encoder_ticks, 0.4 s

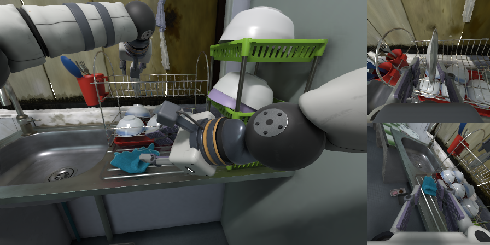R joints 156 13 55 121 6 13 100, 364 145 163, 39 82 -42, 84 -13 53, 36. L joints 141 25 66 61 -115 -78 59, 629 326 297, 70 54 -46, 53 -83 -16, 42. Torso joints 428. Camera 112 21 335, 89 21 -39, 23 -97 0
3828,2201,2675,3422,2113,2199,3182,36,3654,2333,2795,2747,740,1157,2720,42,428

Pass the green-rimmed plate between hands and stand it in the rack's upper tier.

3828,2201,2675,3422,2113,2199,3182,36,3721,2368,2793,2870,760,1091,2764,42,428
